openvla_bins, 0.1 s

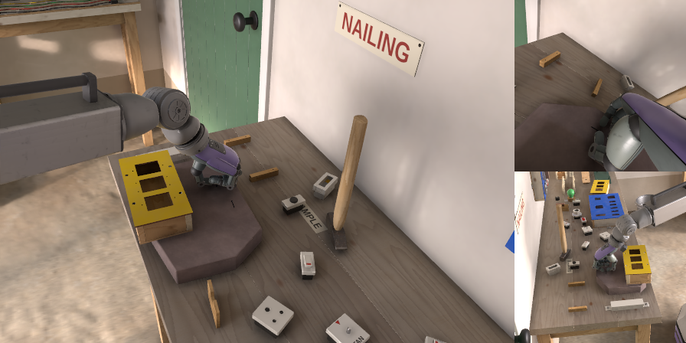R -87 31 869, -16 77 62, 94 -6 32, 0, tips 18 35 104, 19 60 104, 6 36 87, -9 32 79, -18 32 70. Base. Camera 601, 3 -79 -62

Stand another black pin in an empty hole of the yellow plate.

128 129 129 128 128 128 0 128 128 128 128 128 128 128 128 128 128 128 128 128 128 128 128 128 128
